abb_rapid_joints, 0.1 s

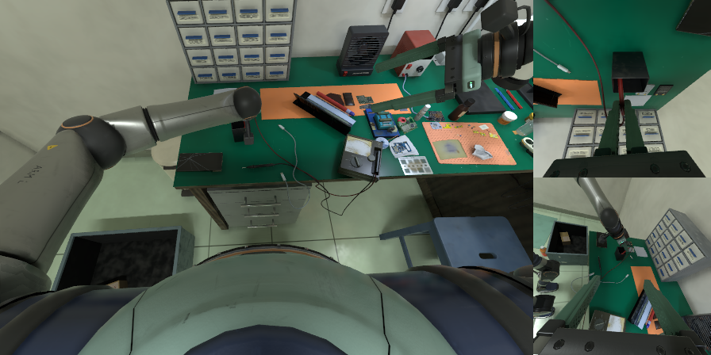R joints 28 68 -8 113 -73 73 -53, 440 -247 322, 36 69 -62, 93 -24 27, 80. L joints 69 11 -90 75 -150 73 -94, 606 45 102, 65 10 -76, -18 98 -3, 8. Torso joints 354. Camera 104 -3 604, 46 -2 -89, -5 -100 0
T_ROB_R: MoveAbsJ [27.6,67.5,-7.6,112.9,-73.3,73.5,-52.9], vmax, fine, tool0;
T_ROB_R: g_MoveTo 80.0;
T_ROB_L: MoveAbsJ [69.3,11.0,-90.3,74.6,-149.9,72.6,-93.6], vmax, fine, tool0;
T_ROB_L: g_MoveTo 7.6;
Set_torso [354.1];

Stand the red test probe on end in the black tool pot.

T_ROB_L: MoveAbsJ [69.1,10.9,-90.5,74.3,-150.1,72.3,-93.5], vmax, fine, tool0;
T_ROB_L: g_MoveTo 0.0;
